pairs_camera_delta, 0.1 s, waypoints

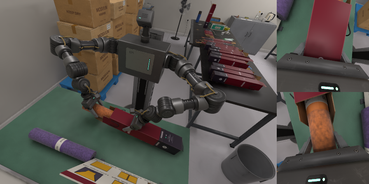R -246 119 803, 30 77 56, -31 63 -71, 68. L -65 193 788, -69 38 62, 30 -62 72, 85. Base. Camera 786, 9 -73 -68

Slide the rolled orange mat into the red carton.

R: position x=+19 y=+9 z=+0 rotation rx=-0.3 ry=+0.4 rz=-0.8 grip=-10 | L: position x=+0 y=+0 z=+0 rotation rx=-0.1 ry=+0.3 rz=-0.2 grip=-10 | base forward=+0 left=+0 turn_left=+0.0
